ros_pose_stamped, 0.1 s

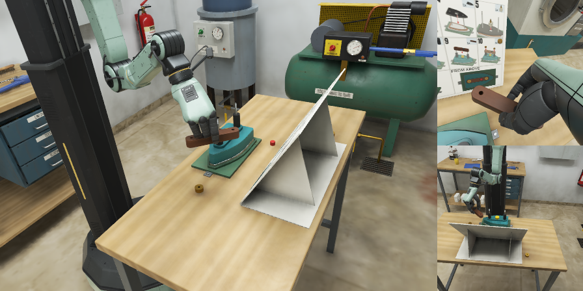R 493 -260 983, 14 24 -96, 48 -87 -15, 13, tips 20 34 148, 20 78 150, 8 54 76, -14 51 68. Base. Camera 693 -1002 1433, -20 82 -54, 98 20 -7
pose: {position: {x: 0.4931, y: -0.2602, z: 0.9834}, orientation: {x: -0.962, y: -0.237, z: -0.096, w: 0.100}}
gripper: {position: 0.0132}
thumb: {thumb_x: 0.0197, thumb_y: 0.0339, thumb_z: 0.1483}
index: {index_x: 0.0204, index_y: 0.0782, index_z: 0.1497}
middle: {middle_x: 0.0082, middle_y: 0.0541, middle_z: 0.0756}
ring: {ring_x: -0.0137, ring_y: 0.0514, ring_z: 0.0676}
base: {forward: 0.0000, left: 0.0000, turn_left: 0.000}

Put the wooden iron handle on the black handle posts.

pose: {position: {x: 0.5053, y: -0.2060, z: 1.0104}, orientation: {x: -0.917, y: -0.370, z: -0.072, w: 0.133}}
gripper: {position: 0.0000}
thumb: {thumb_x: 0.0219, thumb_y: 0.0506, thumb_z: 0.1433}
index: {index_x: 0.0235, index_y: 0.0612, index_z: 0.1447}
middle: {middle_x: 0.0082, middle_y: 0.0534, middle_z: 0.0763}
ring: {ring_x: -0.0137, ring_y: 0.0511, ring_z: 0.0674}
base: {forward: -0.0001, left: 0.0000, turn_left: 0.000}
